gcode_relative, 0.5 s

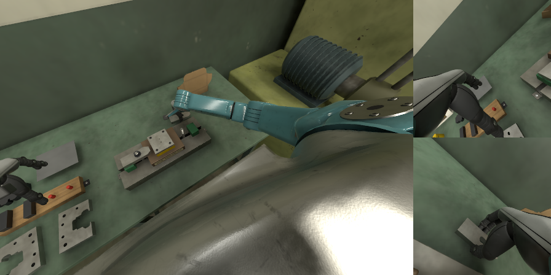R 570 -178 865, -1 0 -100, 99 -14 -1, 34, tips 15 23 124, 24 72 125, 6 72 125. L 424 294 1051, 0 0 -100, -100 0 0, 96, tips 15 12 123, 21 -106 124, 4 -106 125. Base. Head -34 59. Camera 96 -37 1441, 42 -28 -86, -55 -83 0

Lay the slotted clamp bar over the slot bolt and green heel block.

T1 G91 G1 X-6.4 Y1.6 Z39.5 A0.0 B-0.1 C9.2 S19.2
